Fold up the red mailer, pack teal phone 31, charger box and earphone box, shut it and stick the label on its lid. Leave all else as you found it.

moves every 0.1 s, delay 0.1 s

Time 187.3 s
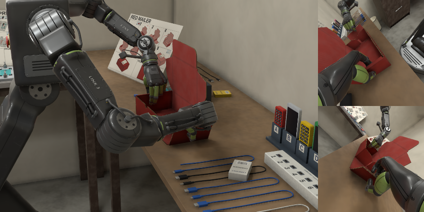C520 R524658609508588546467458585009t517529606i518563607m506543574r491540566l479540559e476617519 L493658685499600500466500594003t516463623i521444623m509445622r490457556l478458551e430573737

Rt501507498i501493498m500500498r499500498l500500499 Li500514494m496516490
Rt500495502i500499503m500500502r500500501l500500501
hold
Ri500498503
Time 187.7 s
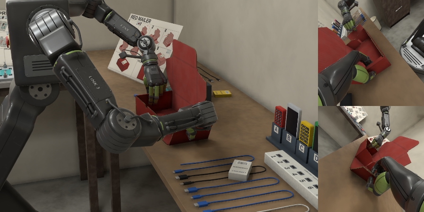C520 R524658609508588546467458585001t518534604i519557605m506543572r490540565l479539559e476617519 L494658685500600500466500594003t517463623i523444623m507445622r490457556l478458551e430573737

Ri500496501
Ri500495500
Rt500505499i500496497m500500499
Rt501515495i502488492m500500497r500500498l501500498
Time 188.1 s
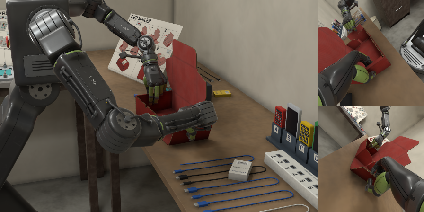C520 R524658609508588546467458585004t518529606i519554608m506543574r490540566l478539559e476617519 L494658685500600500466500594003t517463623i524444623m507445622r490457556l478458551e430573737

Rt500504500i500498500m500501500r500500501l501500500
Ri500501502r500500501
Rt501508496i501493496m500500499r500500499l500500499
R500500500t502517490i503485488m500500497r500500497l500500497
Rt503521487i504482484
